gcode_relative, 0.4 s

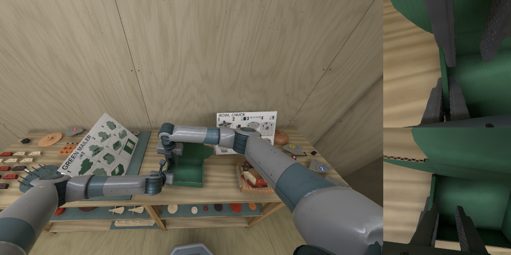R 565 60 109, 1 0 -100, -20 -98 0, 34. L 559 98 29, 63 -12 -77, -19 -98 0, 9. Base. Camera 140 -6 773, 74 -8 -67, -10 -99 0

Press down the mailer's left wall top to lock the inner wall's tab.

T1 G91 G1 X1.0 Y2.6 Z-27.8 A-0.1 B0.6 C0.0 S34.0
T2 G91 G1 X-0.3 Y-0.3 Z-0.4 A0.0 B0.0 C0.0 S8.4
